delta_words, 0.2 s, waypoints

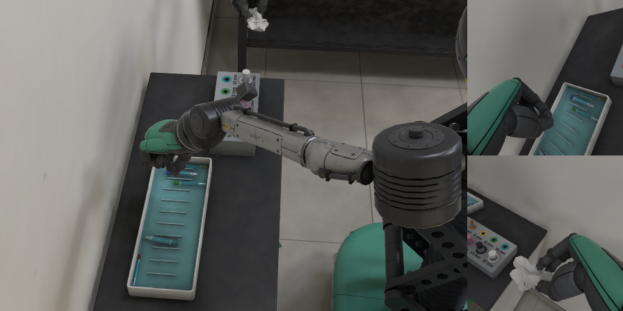R 37 840 1142, 2 93 -37, -100 -1 -9, 8, tips 11 29 125, 24 53 126, 5 51 128, -10 43 56, -22 42 51. L -106 864 731, -5 100 -4, 79 1 -62, 0, tips 15 -41 125, 16 -54 126, 6 -44 74, -10 -40 66, -22 -39 59. Base. Camera 960, 0 75 66, 100 0 0

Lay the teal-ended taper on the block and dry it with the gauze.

R right 0 close 8t505520495i498492497m500489494r500500499l500500500 L left 14 down 13 near 28 tipnear 4 cw 16 tipleft 4 open 1t501494498i501504498m500500497r500500497l501499498 B500500500
